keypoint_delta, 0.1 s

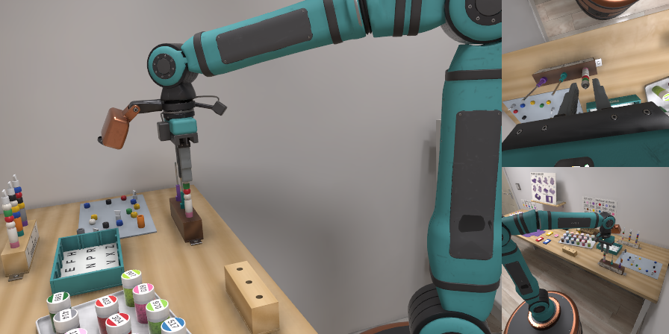R -152 237 881, 0 100 0, 34 0 -94, 27. Base. Camera 379, -1 25 97, 100 6 0

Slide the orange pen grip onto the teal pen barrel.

R490478506500499500496499499 B500500500
